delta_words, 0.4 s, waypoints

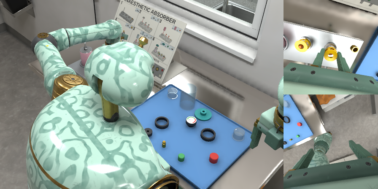R 310 632 491, 0 100 0, 55 0 -84, 110. L -119 902 1200, 1 100 0, 70 -1 -71, 37. Base. Camera 993, 0 66 75, 100 0 0

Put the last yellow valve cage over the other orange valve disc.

R right 0 L down 10 away 1 close 12
